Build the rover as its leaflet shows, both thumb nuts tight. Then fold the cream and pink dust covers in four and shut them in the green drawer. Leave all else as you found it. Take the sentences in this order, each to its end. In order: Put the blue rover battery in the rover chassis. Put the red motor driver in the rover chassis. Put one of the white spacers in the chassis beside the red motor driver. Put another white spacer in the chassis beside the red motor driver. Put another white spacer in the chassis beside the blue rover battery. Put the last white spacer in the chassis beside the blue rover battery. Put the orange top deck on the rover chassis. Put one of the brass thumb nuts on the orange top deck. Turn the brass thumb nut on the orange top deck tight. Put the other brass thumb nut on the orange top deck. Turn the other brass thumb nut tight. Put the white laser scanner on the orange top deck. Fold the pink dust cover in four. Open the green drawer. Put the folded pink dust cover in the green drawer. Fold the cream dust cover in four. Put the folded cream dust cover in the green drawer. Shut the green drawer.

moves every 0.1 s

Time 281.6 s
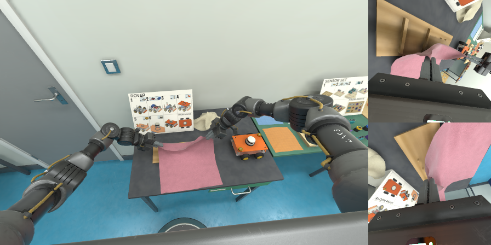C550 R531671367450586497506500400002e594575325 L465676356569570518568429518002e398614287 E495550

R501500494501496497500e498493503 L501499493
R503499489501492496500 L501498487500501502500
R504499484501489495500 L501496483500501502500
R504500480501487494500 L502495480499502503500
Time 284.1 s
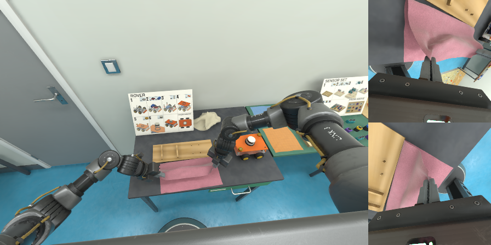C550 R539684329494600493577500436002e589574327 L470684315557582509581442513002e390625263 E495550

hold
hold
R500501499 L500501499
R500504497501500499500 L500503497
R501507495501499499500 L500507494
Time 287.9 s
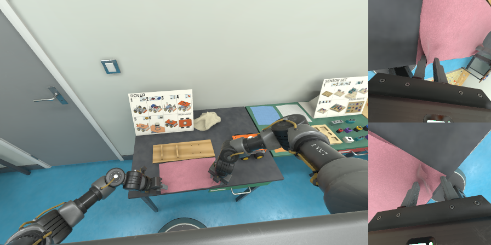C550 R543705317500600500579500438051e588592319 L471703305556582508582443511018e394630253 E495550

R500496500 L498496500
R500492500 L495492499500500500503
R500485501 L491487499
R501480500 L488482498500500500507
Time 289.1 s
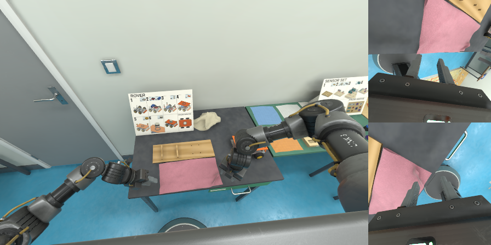C550 R554683315500600500579500438051e603577321 L457681307556583508582444511038e379622254 E495550

R518480496 L488479504
R517482497 L490481504
R513486498 L493486503
R508491498 L495491502499500500503
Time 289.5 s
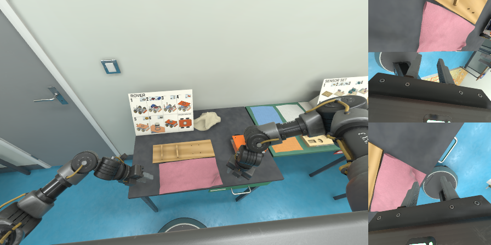C550 R560676314500600500579501438051e610571318 L453674308556583508582444511038e375618257 E495550

R504496499 L497496501
hold
R500500500
L500500500
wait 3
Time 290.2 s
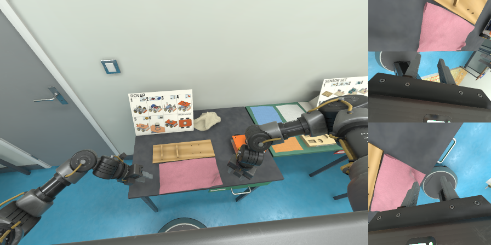C550 R561675314500600500579500438051e611570318 L453673308556583508582444512041e375617257 E495550

R503503498501502500497
R506507495502505501500
R511512490505510502500
R514515487507513503494
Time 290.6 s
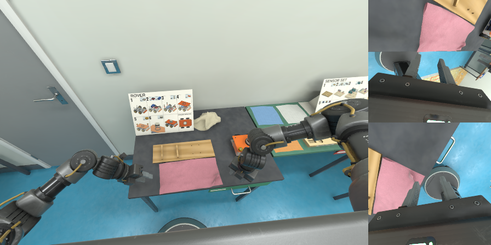C550 R564678311499600504574503433048e615572314 L453673308556583508582444512041e375617257 E495550

R516517486508514503500
R516517486508515504497
R516518486508515504500
R517518485508516503497e524513469
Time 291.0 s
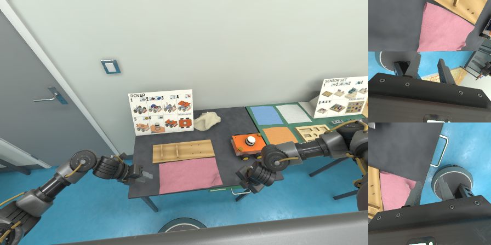C550 R570685306496599515558515420039e625579303 L453673308556583508582444512041e375617257 E495550

R517517486508515503500
R517518486508515504497
R516521488508515504500
R515524491509515505500e513522462
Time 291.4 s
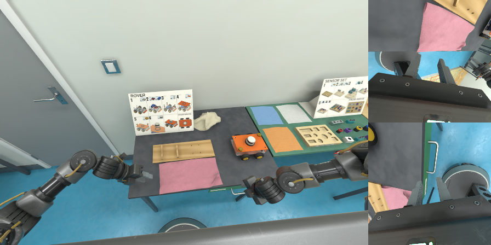C550 R577693300496596526538526411033e633585290 L453673308556583508582444512041e375617257 E495550

R513530496510513505500
R511535499511512506496
R508538502512512507500
R507537503511511507500
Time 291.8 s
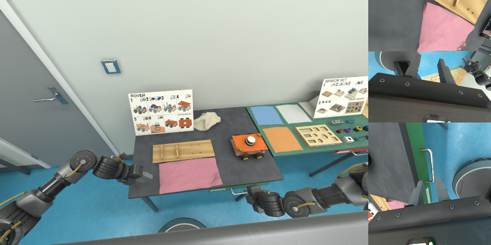C550 R582707299495591540519541411029e632597279 L453673308556583508582444512041e375617257 E495550

R505530503509509505500
R503520502507506503500
R501510501504503502500
hold
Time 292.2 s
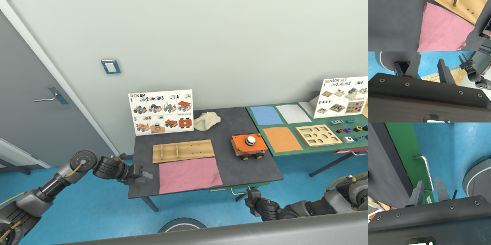C550 R584716300495587549508550414029e628606274 L453673308556583508582444512041e375617257 E495550

hold
hold
R499504502
R499507504
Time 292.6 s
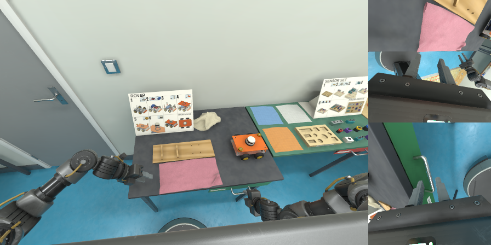C550 R584718301495587550508550414029e627606274 L453673308556583508582444512041e375617257 E495550

R499512507
R499516509
R499518510e487510506
R499517510
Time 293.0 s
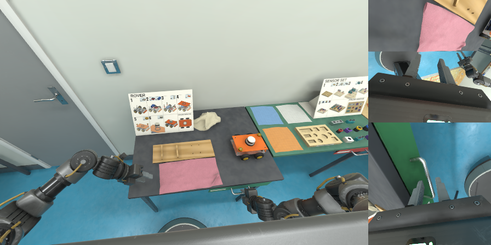C550 R583723304494587550508550414029e623610276 L453673308556583508582444512041e375617257 E495550

R499513508
R499509505
R500505503
hold
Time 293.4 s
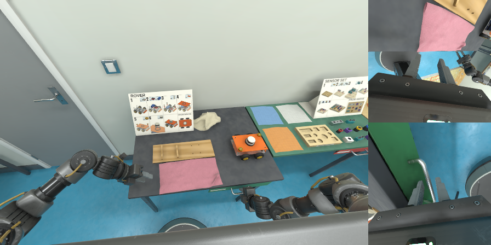C550 R583728306494587550508550414029e620612277 L453673308556583508582444512041e375617257 E495550

R500500500
hold
hold
R500500500500500500472
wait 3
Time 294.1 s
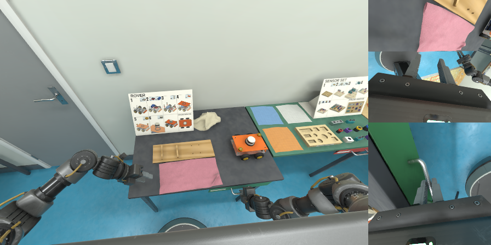C550 R583728306495587550508550414010e620612277 L453673308556583508582444512041e375617257 E495550

hold
hold
hold
hold
R500500498
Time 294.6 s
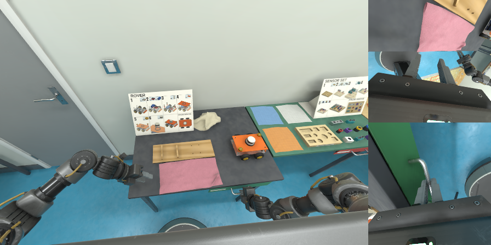C550 R583728306495587550509550414010e620612277 L453673308556583508582444512041e375617257 E495550

R500500496
R500500493
R501500491
R501500490
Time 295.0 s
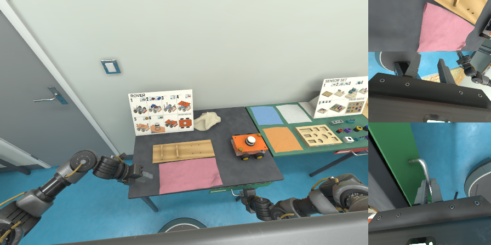C550 R583728304494587550510550414010e620612276 L453673308556583508582444512041e375617257 E495550

R501500489
R501500486
R501500483
R502500481
